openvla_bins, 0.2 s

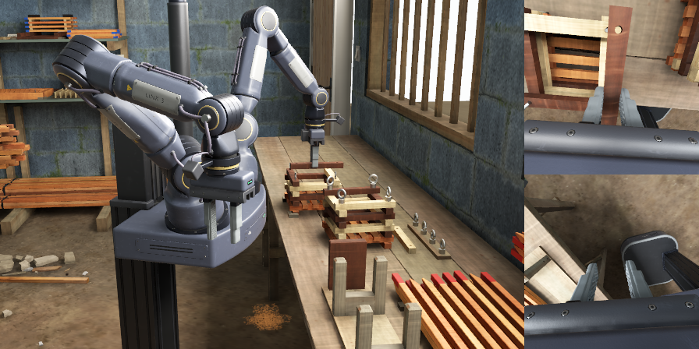R -71 111 1056, 1 96 27, -91 -10 40, 38. L 177 -41 1945, 0 96 26, 9 26 -96, 21. Base. Camera 670, -1 -96 -27

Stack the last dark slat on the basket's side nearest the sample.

128 128 128 128 128 128 88 126 132 137 128 128 128 0 128 128 128
